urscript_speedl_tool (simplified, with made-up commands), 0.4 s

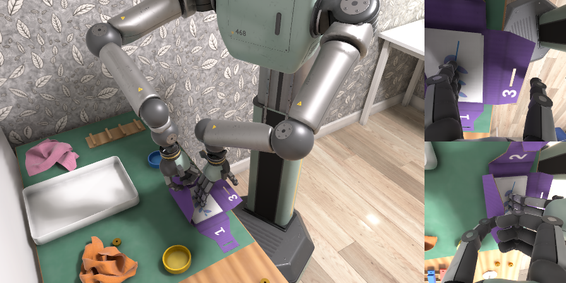R -119 828 772, 10 99 6, 85 -12 51, 0, tips 0 0 145, 23 11 108, 0 11 109, -23 11 108. L 0 924 838, 1 100 0, 86 -1 52, 126, tips 0 76 145, 23 -74 147, 0 -74 147, -23 -74 146. Base. Camera 1705, -1 64 77, 100 2 0

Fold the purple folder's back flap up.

right: speedl(in_tool([0.002, 0.006, 0.033, 0.11, 0.00, 0.00]), a=5)
right: rq_move(255)
right: set_thumb([0.000, 0.004, 0.000])
right: set_index([0.000, 0.000, 0.000])
right: set_middle([0.000, 0.000, 0.000])
right: set_ring([0.000, 0.000, 0.000])
left: speedl(in_tool([0.000, 0.000, 0.000, 0.00, 0.00, 0.00]), a=5)
left: rq_move(0)
left: set_thumb([0.000, 0.000, 0.000])
left: set_index([0.000, 0.000, 0.000])
left: set_middle([0.000, 0.000, 0.000])
left: set_ring([0.000, 0.000, 0.000])
set_base([0.000, 0.000, 0.000])
